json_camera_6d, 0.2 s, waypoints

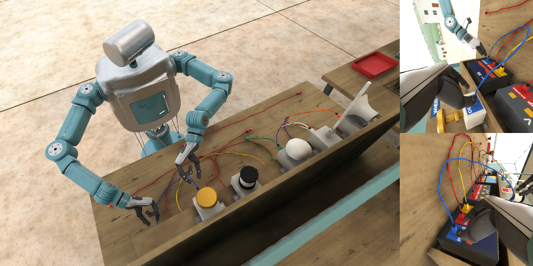R -198 367 870, 38 91 15, 89 -41 22, 13, tips 16 27 125, 15 67 126, 6 44 73. L -23 170 784, 41 90 11, 87 -43 23, 13, tips 16 -27 124, 15 -67 125, 6 -43 74. Base. Camera 995, -7 -58 -81
{"right": {"position": [-0.198, 0.367, 0.870], "rotation": [-0.259, -0.050, 0.965, 0.887, -0.409, 0.217], "gripper": 0.013, "thumb": [0.016, 0.027, 0.125], "index": [0.015, 0.067, 0.126], "middle": [0.006, 0.044, 0.073]}, "left": {"position": [-0.023, 0.170, 0.784], "rotation": [-0.251, -0.002, 0.968, 0.875, -0.428, 0.226], "gripper": 0.013, "thumb": [0.016, -0.027, 0.124], "index": [0.015, -0.067, 0.125], "middle": [0.006, -0.043, 0.074]}, "base": [0.000, 0.000, 0.000]}

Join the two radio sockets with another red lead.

{"right": {"position": [-0.230, 0.331, 0.867], "rotation": [-0.233, -0.061, 0.971, 0.906, -0.377, 0.193], "gripper": 0.013, "thumb": [0.016, 0.027, 0.125], "index": [0.015, 0.066, 0.126], "middle": [0.006, 0.043, 0.074]}, "left": {"position": [-0.040, 0.135, 0.814], "rotation": [-0.275, 0.010, 0.961, 0.853, -0.458, 0.249], "gripper": 0.013, "thumb": [0.016, -0.027, 0.124], "index": [0.015, -0.067, 0.125], "middle": [0.006, -0.044, 0.074]}, "base": [0.000, 0.000, 0.000]}
